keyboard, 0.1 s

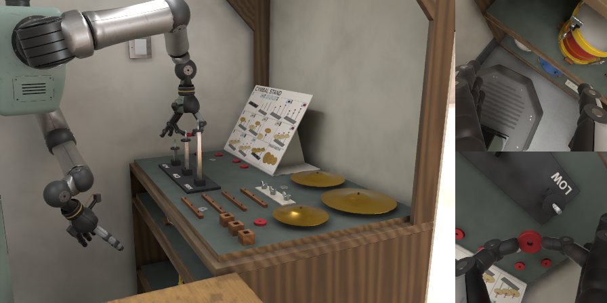R -145 321 1550, 1 100 0, -95 1 33, 26, tips 0 -24 129, 23 92 138, 0 20 130, -23 82 143. L -398 604 1276, 37 83 42, 81 -6 -58, 126, tips 0 76 145, 23 -74 147, 0 -74 147, -23 -74 147. Base. Camera 1254, 0 24 97, 100 1 0

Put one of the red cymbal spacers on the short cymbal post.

R> a12 r10 s4 q3 x15
